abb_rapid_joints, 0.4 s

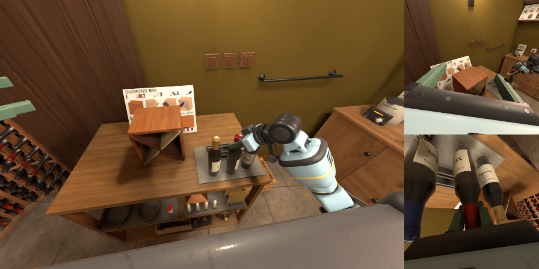R joints 35 34 -16 123 51 -89 0, 470 -204 208, 50 41 -76, -63 77 0, 30. L joints 32 52 24 122 -83 65 -23, 438 343 484, 73 -68 -11, -69 -71 -18, 110. Torso joints 505. Base. Camera 112 -13 615, 72 -11 -68, -15 -99 0
T_ROB_R: MoveAbsJ [35.5,33.9,-15.5,123.4,51.1,-89.3,0.4], vmax, fine, tool0;
T_ROB_R: g_MoveTo 29.7;
T_ROB_L: MoveAbsJ [31.8,52.1,23.8,121.7,-83.3,65.5,-23.1], vmax, fine, tool0;
T_ROB_L: g_MoveTo 110.0;
Set_torso [505.0];
Set_base [0.0,0.0,0.0];

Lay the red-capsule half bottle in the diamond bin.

T_ROB_R: MoveAbsJ [49.1,31.8,-18.9,122.4,50.6,-96.7,0.1], vmax, fine, tool0;
T_ROB_R: g_MoveTo 0.5;
T_ROB_L: MoveAbsJ [31.5,51.9,23.9,121.6,-83.3,65.5,-23.3], vmax, fine, tool0;
Set_torso [506.2];
Set_base [-0.1,0.1,0.0];
